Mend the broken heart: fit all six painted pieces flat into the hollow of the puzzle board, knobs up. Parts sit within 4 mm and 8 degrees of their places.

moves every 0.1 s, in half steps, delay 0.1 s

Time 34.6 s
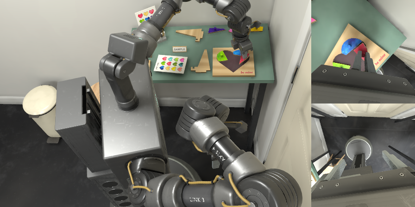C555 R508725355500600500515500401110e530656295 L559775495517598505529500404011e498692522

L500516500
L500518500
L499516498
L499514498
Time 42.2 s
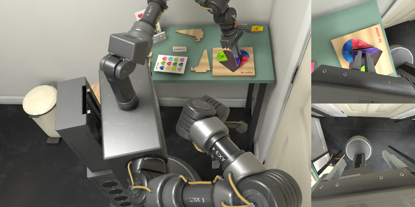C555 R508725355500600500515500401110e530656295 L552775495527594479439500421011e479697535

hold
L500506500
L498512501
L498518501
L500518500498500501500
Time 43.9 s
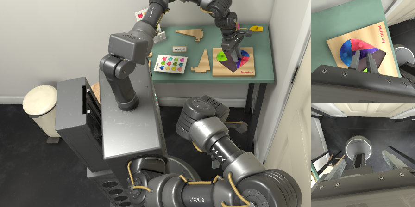C555 R508725355500600500515500401110e530656295 L553781496526594479439499421019e480700535

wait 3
L500492500
L501484502502500499500
L506472510502492499500
L515466524500478500511
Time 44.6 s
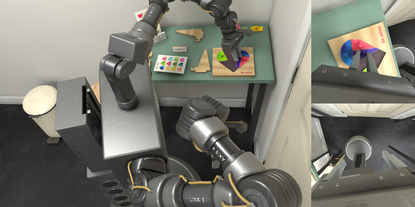C555 R508725355500600500515500401110e530656295 L553780496527594479439500421019e480699535

L529470546500460500500e499486498
L540478567500444500500e506484494
L548490581500434500500
L554494589500426500500
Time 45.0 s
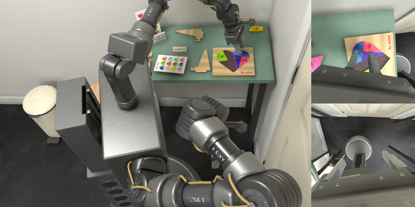C555 R508725355500600500515500401110e530656295 L558774505531594487461500408030e480696535

L553500592500424500500
L554500594502422499500
L556500592502422499500
L555500591502422499500e568500457
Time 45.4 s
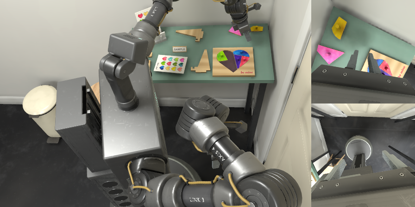C555 R508725355500600500515500401110e530656295 L570773524534594505515499401030e487697531

L550500584502428499500e572500450
L545500576503436501500
L533500557502452499500
L522500536502468499500
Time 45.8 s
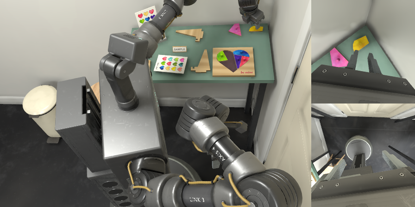C555 R508725355500600500515500401110e530656295 L580773542527594521562500422030e502697521

L509500518
L503500505500496500500
hold
L500500500
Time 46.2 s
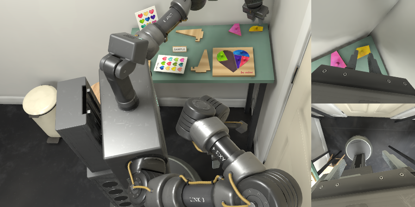C555 R508725355500600500515500401110e530656295 L583773547524594525573500432030e508699516

hold
L500506500
L500512500
L498522501
L498528501
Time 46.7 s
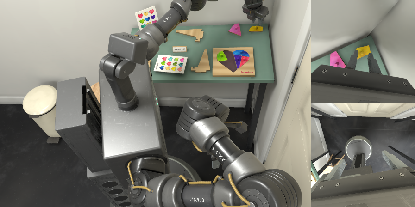C555 R508725355500600500515500401110e530656295 L583774547524594525573500432030e508700516

L500532500
L500530500
L500524500
L500516500
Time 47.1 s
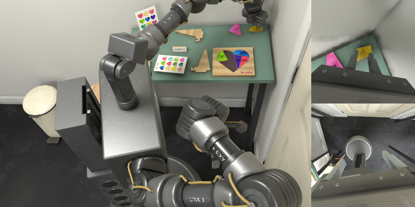C555 R508725355500600500515500401110e530656295 L583781547523594525573500432030e508704516

L500508500
hold
hold
L500500500500500500470
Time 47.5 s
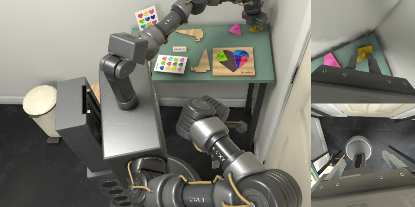C555 R508725355500600500515500401110e530656295 L583783547524594525573500432030e508705517

hold
hold
hold
hold
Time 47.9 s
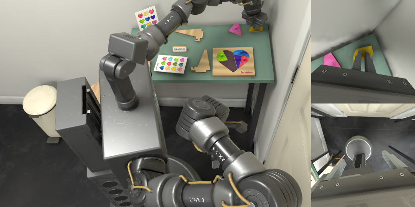C555 R508725355500600500515500401110e530656295 L583783547524594525573500432011e508705517

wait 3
L500490500
L499480498
L491466489500508500500
L477460479501518502500
L463464464500532500500
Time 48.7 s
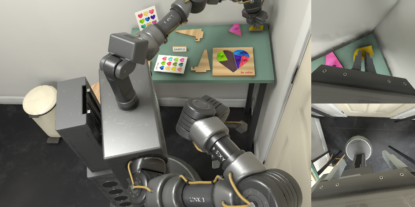C555 R508725355500600500515500401110e530656295 L582780546524594524572500430011e507703518

L448474448500544500500e424470555
L436486436500554500500e413478557
L431496428498560501500e416490550
L429502424498564501500
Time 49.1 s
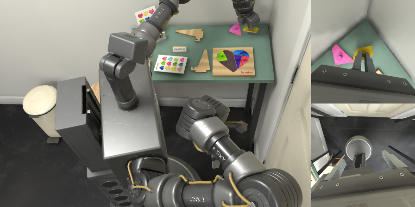C555 R508725355500600500515500401110e530656295 L572774536530594517548501412011e492697528

L428500423498564501500
L428500423498564501500
L429502424498564501500
L434504428498560501500
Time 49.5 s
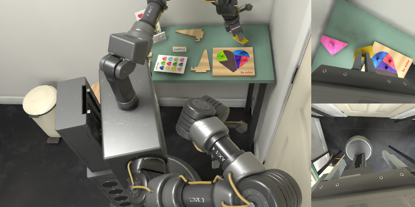C555 R508725355500600500515500401110e530656295 L558774520535594502504501400011e476698536

L442506437498552501500
L457506454499540503500e478498507
L474506469499526503500
L488504484500512500500
